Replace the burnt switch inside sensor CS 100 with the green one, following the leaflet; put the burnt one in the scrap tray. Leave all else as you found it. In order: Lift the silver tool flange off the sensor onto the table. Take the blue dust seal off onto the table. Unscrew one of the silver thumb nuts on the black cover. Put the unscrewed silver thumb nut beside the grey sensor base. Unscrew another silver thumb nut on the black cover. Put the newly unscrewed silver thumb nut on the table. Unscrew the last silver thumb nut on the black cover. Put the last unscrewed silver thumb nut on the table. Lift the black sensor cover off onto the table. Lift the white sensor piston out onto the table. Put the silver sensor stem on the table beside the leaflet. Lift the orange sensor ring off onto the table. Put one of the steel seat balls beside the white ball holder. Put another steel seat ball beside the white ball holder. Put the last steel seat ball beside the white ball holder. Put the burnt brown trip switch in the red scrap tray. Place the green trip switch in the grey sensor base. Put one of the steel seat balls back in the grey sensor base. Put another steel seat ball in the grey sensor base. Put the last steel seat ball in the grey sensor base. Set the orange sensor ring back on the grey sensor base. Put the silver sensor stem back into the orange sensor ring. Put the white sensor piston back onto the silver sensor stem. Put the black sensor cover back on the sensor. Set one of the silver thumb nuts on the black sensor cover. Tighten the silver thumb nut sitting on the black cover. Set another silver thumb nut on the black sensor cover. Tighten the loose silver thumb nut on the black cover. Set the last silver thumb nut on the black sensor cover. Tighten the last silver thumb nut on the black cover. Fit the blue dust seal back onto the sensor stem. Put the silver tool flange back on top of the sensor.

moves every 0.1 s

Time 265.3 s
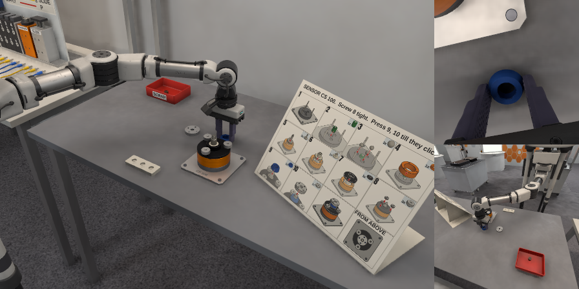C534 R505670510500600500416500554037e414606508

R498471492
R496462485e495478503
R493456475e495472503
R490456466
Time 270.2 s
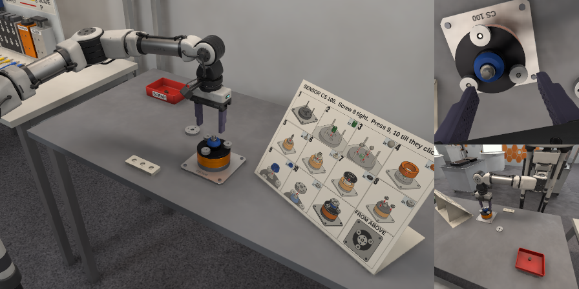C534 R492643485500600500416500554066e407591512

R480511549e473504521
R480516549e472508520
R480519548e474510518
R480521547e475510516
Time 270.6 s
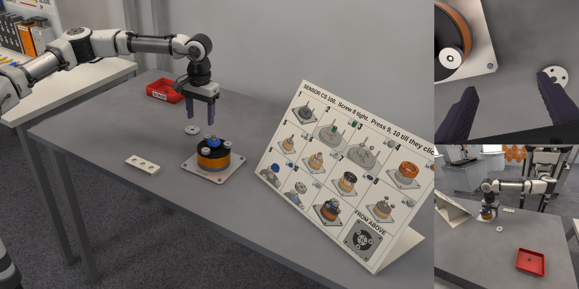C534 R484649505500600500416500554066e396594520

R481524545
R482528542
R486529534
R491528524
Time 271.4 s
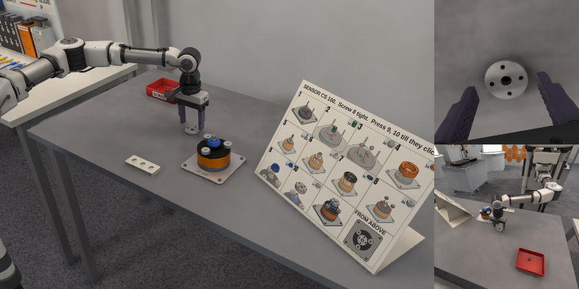C534 R476665522500600500416500554066e386603526

hold
hold
R500505500
R500510500e502503500
R500514500e502504500
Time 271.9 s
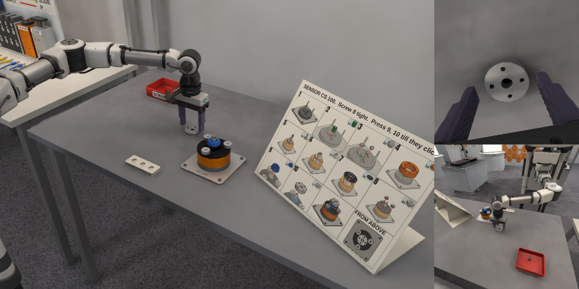C534 R476667522500600500416500554066e386604526

R500513500e502504500
R500510499e501505500
R500504500e501502500
R500501500
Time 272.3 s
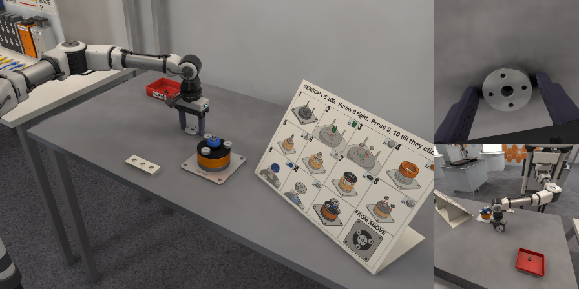C534 R476671522500600500416500554066e386606526

R500500500500500500460
R500500500500500500460
R500500500500500500460
hold
R500500500500500500460
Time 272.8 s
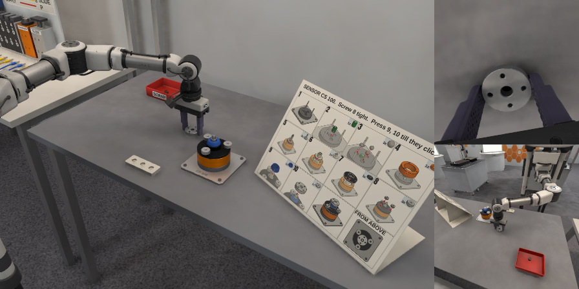C534 R476671522500600500416500554051e386606526

R500500500500500500490
R500500500500500500490
R500500500500500500490
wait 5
R500494499
R501486497
R504475491
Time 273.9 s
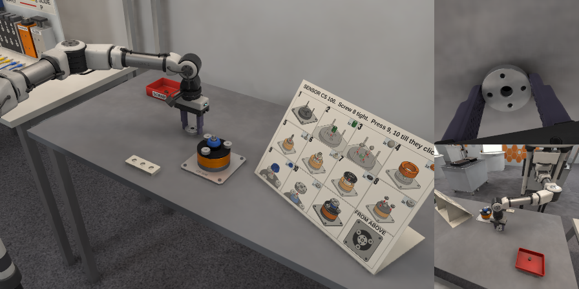C534 R476669522500600500416500554051e386605526

R507468483
R511465473e514480493
R514466466e519479490
R516469461e521482488
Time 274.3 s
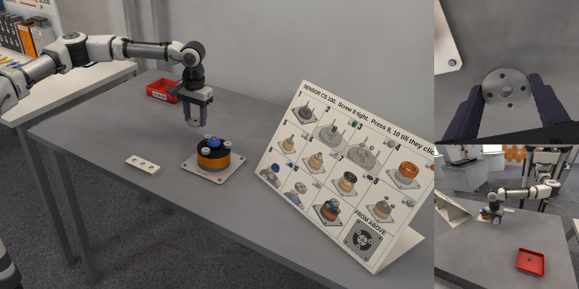C534 R481656512500600501416500554051e391598523

R517473459e524486486
R518476457e525487484
R518478456
R518482455
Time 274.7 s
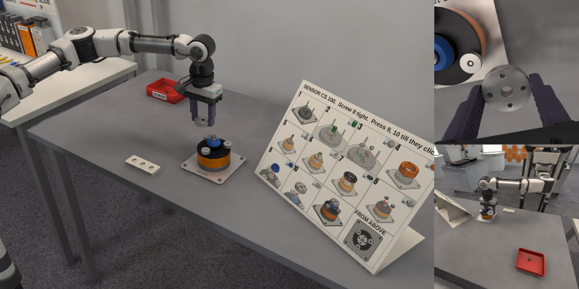C534 R488646495500600500416500554051e400592517

R518485455
R517492460
R514499467e521498483
R508505481e512498490
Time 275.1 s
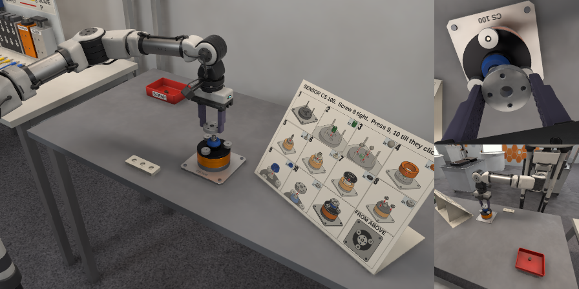C534 R494642479500600500416500554051e410591510

R503507492
R500505499
R500502500
hold
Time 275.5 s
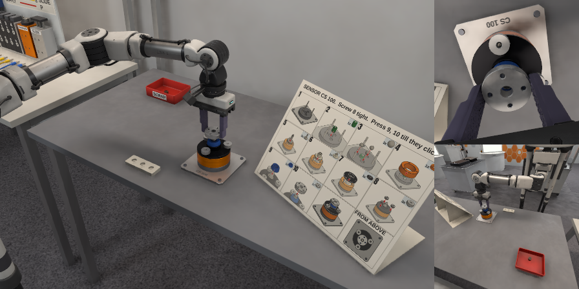C534 R495644477500600500416500554051e411591509

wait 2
R500501501
R500502501
R500504500
R500506500
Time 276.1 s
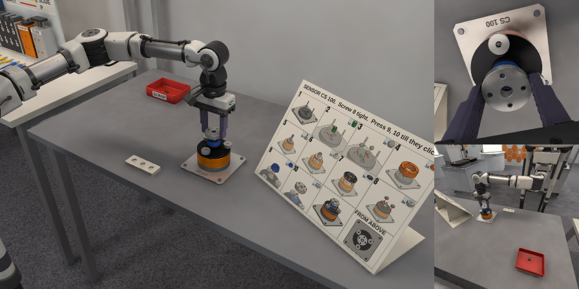C534 R495645477500600500416500554051e411592509

R500506500
R500506500
R500506500
R500506500
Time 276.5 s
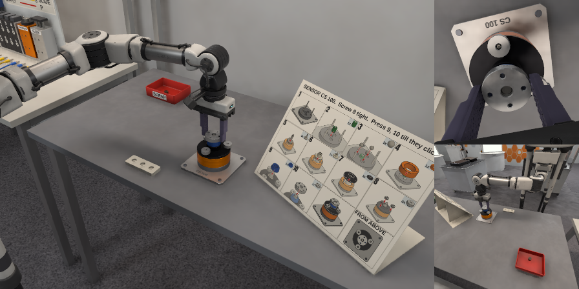C534 R495647477500600500416500554051e411593509

hold
hold
R500500500
hold
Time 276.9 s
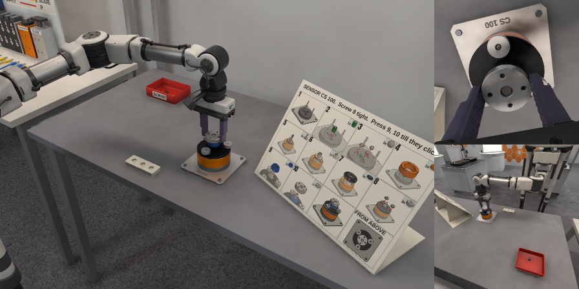C534 R495648477500600500416500554051e411593510

hold
hold
hold
R500501500500500500515
hold
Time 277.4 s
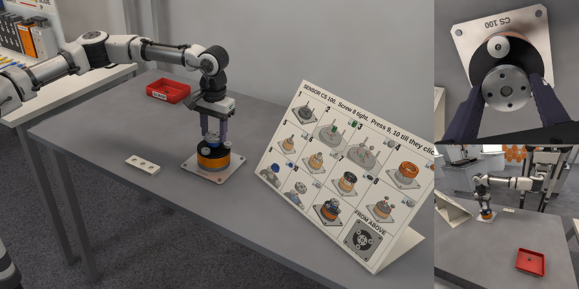C534 R495648477500600500416500554051e411593510

hold
hold
hold
hold
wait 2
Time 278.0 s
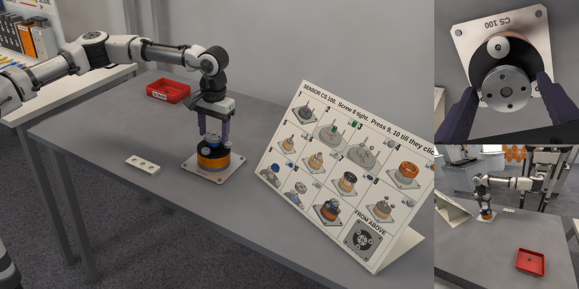C534 R495648477500600500416500554066e411593510

R500494500500500500514
R500486500
R500472500
R500461500
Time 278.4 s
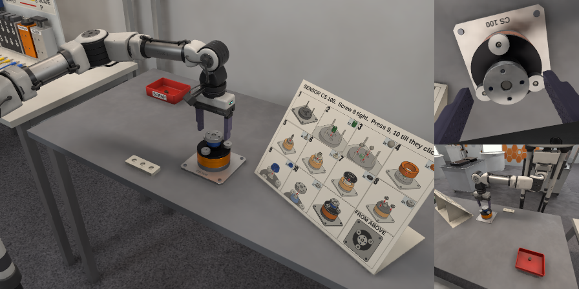C534 R495642477500600500416500554080e411591509

R500458500499501501500e501477493
R500462500
R500474500
R500484499
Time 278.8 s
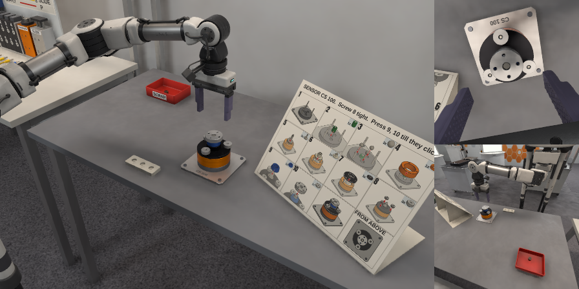C534 R495628477500600500416500555080e411584507

R500493500
hold
hold
hold
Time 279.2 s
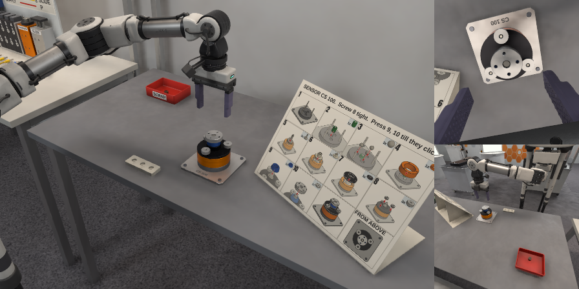C534 R495626477499600500416500555080e411583506

hold
hold
hold
hold
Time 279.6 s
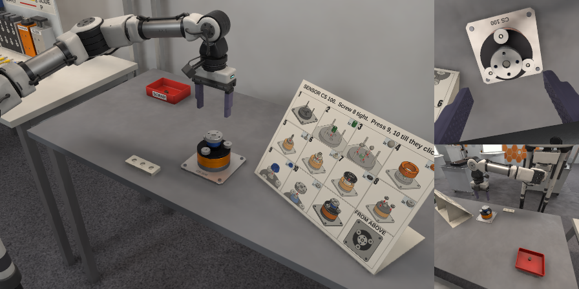C534 R495626477499600500416500555080e411583506

hold
hold
hold
hold
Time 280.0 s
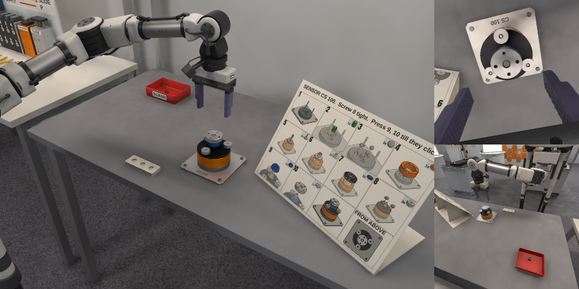C534 R495626477499600500416500555080e411583506

done
